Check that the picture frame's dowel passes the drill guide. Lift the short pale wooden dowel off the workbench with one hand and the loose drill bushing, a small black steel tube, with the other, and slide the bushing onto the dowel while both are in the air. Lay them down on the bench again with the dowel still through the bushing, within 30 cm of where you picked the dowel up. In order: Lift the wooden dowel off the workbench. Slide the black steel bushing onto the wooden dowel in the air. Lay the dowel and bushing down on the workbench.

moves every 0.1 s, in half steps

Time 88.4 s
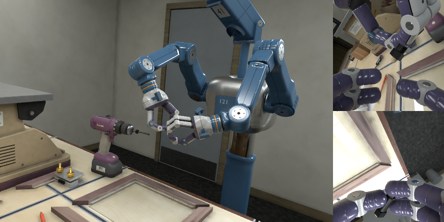C511 R505559465548586482578467553000t500489629i512505629m488508630e521488547 L505560451406533510533578554015t500517629i512485631m488485631e598483497

hold
hold
hold
L500498504
R507500509 L503496503
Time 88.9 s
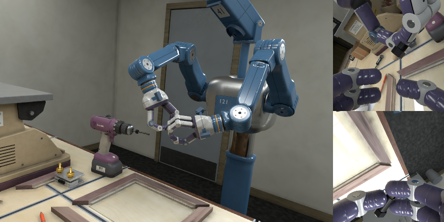C511 R505559465548586482578467553000t500489629i512505629m488508630e521488547 L506560450406533510533578554015t500517629i512485631m488485631e598483497

R502498520499502502500 L515492500
R494496539496504505500 L528488495
R483494565493508510500 L541480489
R477492586494512515500 L551476487
R471490605494516519500 L552478485
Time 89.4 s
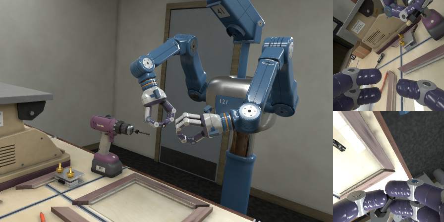C511 R501559476541588476583474549000t500489629i512505629m488508630e523477557 L513557447406533510533578554015t500517629i512485631m488485631e606480494

R465490618495520522500 L545480486
R461494623500522522500 L535484489
R455502620505524519500 L525488493
R444524607507524520500 L512494498
R431546590508524521500
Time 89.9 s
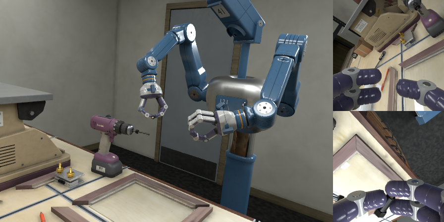C511 R489560506520593469594491531000t500489629i512505629m488508630e519463586 L521553444406533510533578554015t500517629i512485631m488485631e614478491

R424570566509524519500
R421586547510522517500t500503499i500499500m500497499
R422594536511520515500
R420594535511520515500 L504498502
R422594536511522515500
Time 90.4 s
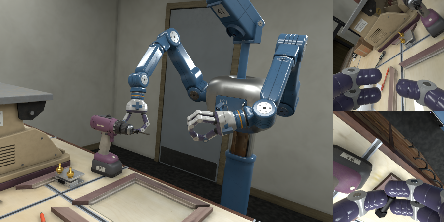C511 R469582517502597474599502513000t500490630i512504629m488509631e501473592 L521554444406533510533578554015t500517629i512485631m488485631e614478491

R423596539512522514500m500495498
R426598536515520511500
R433598530517516507500
R454592522518512503500
R475580513516506498500
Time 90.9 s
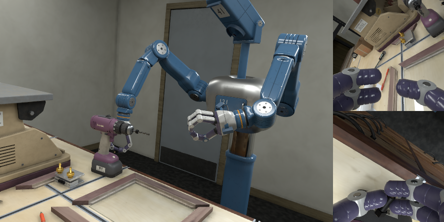C511 R451608524493599486600507499000t500490630i512504629m488508631e489489581 L521553444406533510533578554015t500517629i512485631m488485631e614478491

R491558507515502495500
R499538506513502495500
R501524507
R501516509
R499508508
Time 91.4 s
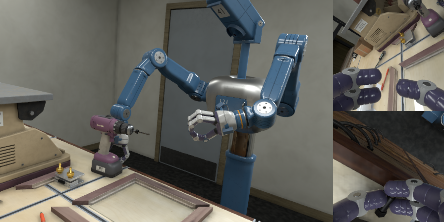C511 R450619524497600495600503499000t500490630i512504629m488508631e487498572 L521553444406533510533578554015t500517629i512485631m488485631e614478491

R499504508
R501502507
R501500507
hold
R501498509
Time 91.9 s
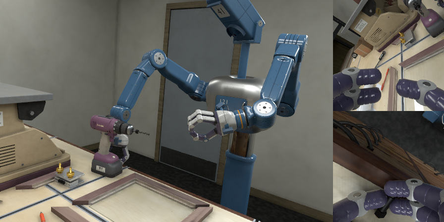C511 R450620524497600495600503499000t500490630i512504629m488508631e487498571 L521553444406533510533578554015t500517629i512485631m488485631e614478491

hold
hold
hold
hold
Rt500501499m500498499
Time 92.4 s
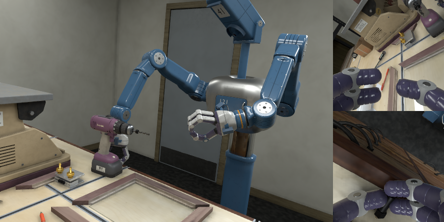C511 R450621524497600495600503499000t500490630i512504629m488508631e487498571 L521553444406533510533578554015t500517629i512485631m488485631e614478491

Rt500500501m500499500 L503498503
Rt500498500i500502500m500502500
Rt500496500i500505500m500504500
Rt500489499i500513500m500511499
Rt500489499i500513501m500511499
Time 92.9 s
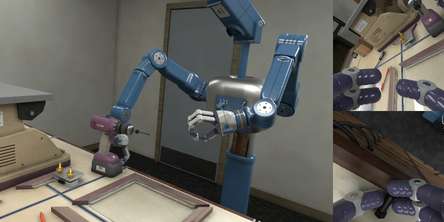C511 R450621524497600495600503499009t500485630i512509629m488513631e487498571 L521553444406533510533578554015t500517629i512485631m488485631e614478491

Rt500494500i500510502m500508500
Ri500506501m500503500
Ri500503501
hold
R501494507
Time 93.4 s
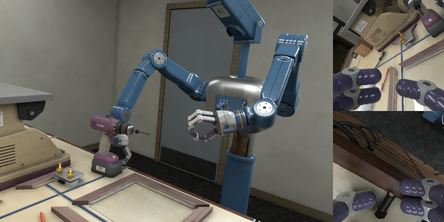C511 R450621524497600495600503499024t500479630i512520630m488520630e487498571 L521553444406533510533578554015t500517629i512485631m488485631e614478491

R501488507
R501480507
R501472507
R506458511
R517442520
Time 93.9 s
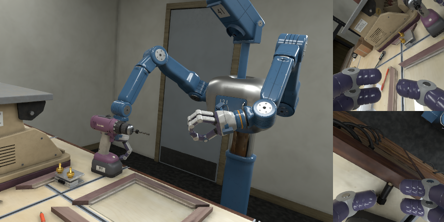C511 R451613524497600495600503499024t500479630i512520631m488520630e488494574 L521554444406533510533578554015t500517629i512485631m488485631e614478491

R521430526
R520422526
R517428522
R512440518
R509456515
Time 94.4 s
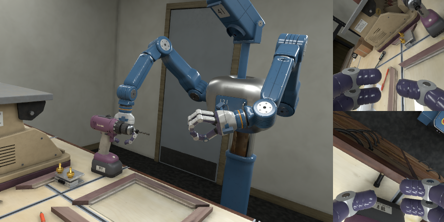C511 R455596528496600494600504499024t500479630i512520631m488520630e492483585 L521553444406533510533578553015t500517629i512485631m488485631e614478491

R506470511
R504482510
hold
hold
hold
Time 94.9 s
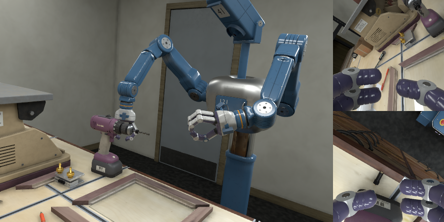C511 R456593528496600495600503499024t500479630i512520631m488520630e494480588 L521553444406533510533578554015t500517629i512485631m488485631e614478491

hold
hold
R501498509
hold
hold
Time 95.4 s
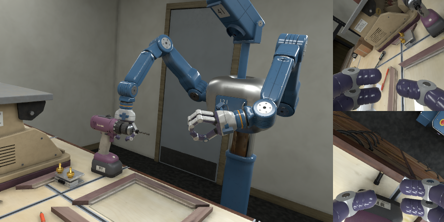C511 R456593528496600495600503499024t500479630i512520631m488520630e494481588 L521553444406533510533578554015t500517629i512485631m488485631e614478491

hold
hold
hold
hold
R501498509
done
